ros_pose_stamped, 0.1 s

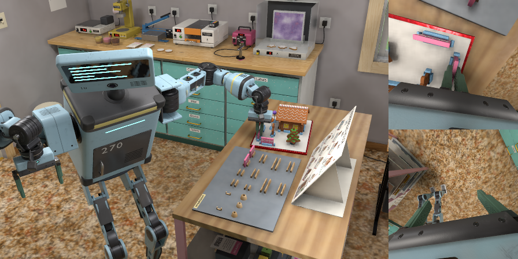R 328 -375 261, 0 0 -100, 0 -100 0, 110. L 218 669 43, -1 0 -100, -80 -60 0, 7. Base. Camera 1457 -499 1012, -74 47 -49, 56 83 -4
right_pose: {position: {x: 0.3283, y: -0.3751, z: 0.2608}, orientation: {x: -1.000, y: 0.000, z: -0.001, w: 0.000}}
right_gripper: {position: 0.1100}
left_pose: {position: {x: 0.2180, y: 0.6694, z: 0.0430}, orientation: {x: -0.895, y: 0.447, z: 0.004, w: 0.000}}
left_gripper: {position: 0.0070}
base: {forward: 0.0000, left: 0.0000, turn_left: 0.000}

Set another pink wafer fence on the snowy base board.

right_pose: {position: {x: 0.3284, y: -0.3750, z: 0.2608}, orientation: {x: -1.000, y: 0.000, z: 0.000, w: 0.000}}
left_pose: {position: {x: 0.2180, y: 0.6694, z: 0.0430}, orientation: {x: -0.895, y: 0.447, z: 0.005, w: 0.000}}
left_gripper: {position: 0.0220}
base: {forward: 0.0000, left: 0.0001, turn_left: 0.000}
